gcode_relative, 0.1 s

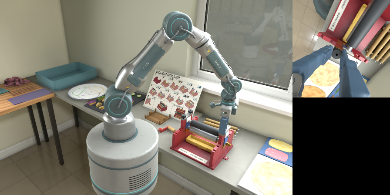R -199 -472 190, 0 0 -100, 52 -85 0, 25. Base. Camera -828 380 838, 77 -48 -43, -53 -85 0

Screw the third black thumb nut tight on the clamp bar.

G91 G1 X-3.0 Y0.1 Z-0.1 A-0.4 B-0.2 C-12.8 S14.8
